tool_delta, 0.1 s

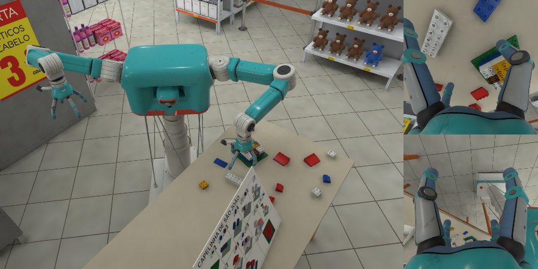R -585 811 1006, 0 100 0, 69 0 72, 126, tips 0 -73 123, 72 0 123, 0 72 123, -72 0 123. L 157 1053 924, 4 100 3, -73 1 69, 108, tips 0 61 123, 96 0 108, 0 -61 123, -96 0 108. Base. Camera 1137, -2 70 71, 100 3 0

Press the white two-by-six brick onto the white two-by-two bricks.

R500500500i500500500m500500500 L511496499500500498500t500500500i500500500m500500500r500500500 B500500500
